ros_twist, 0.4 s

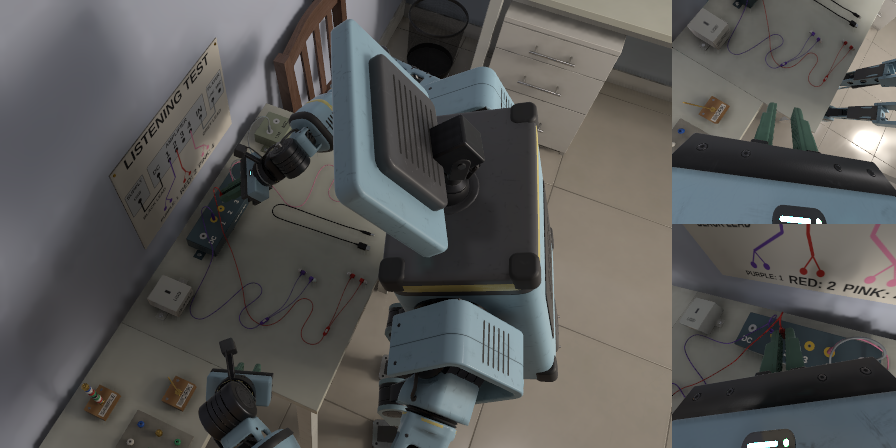R 561 -191 104, 75 19 -63, 25 -97 1, 7. L 397 255 203, 4 -58 -81, -100 -8 0, 22. Base. Camera 204 611 1400, 5 -51 -86, -99 -15 2

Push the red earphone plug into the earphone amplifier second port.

right_twist: {linear: {x: 0.024, y: -0.006, z: -0.036}, angular: {x: -0.01, y: 0.00, z: 0.01}}
right_gripper: {position: 0.000}
left_twist: {linear: {x: 0.000, y: 0.000, z: 0.000}, angular: {x: 0.00, y: 0.00, z: 0.00}}
left_gripper: {position: 0.022}
cmd_vel: {linear: {x: 0.000, y: 0.000}, angular: {z: 0.000}}
